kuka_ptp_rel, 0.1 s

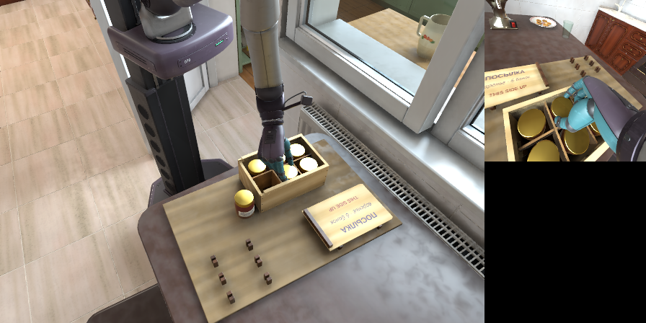R joints 5 68 19 118 50 -59 24, 481 8 99, 36 15 -92, 38 -93 0, 29, tips 15 16 124, 15 76 126, 6 45 62, -10 42 56, -22 41 51. Torso joints 820. Base. Camera 792 -482 817, -46 46 -76, 74 68 -4

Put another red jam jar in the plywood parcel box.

PTP_REL {A1 -0.02, A2 0.09, A3 -0.03, A4 -0.09, A5 -0.02, A6 0.01, A7 0.01}
GRIP(14.1)
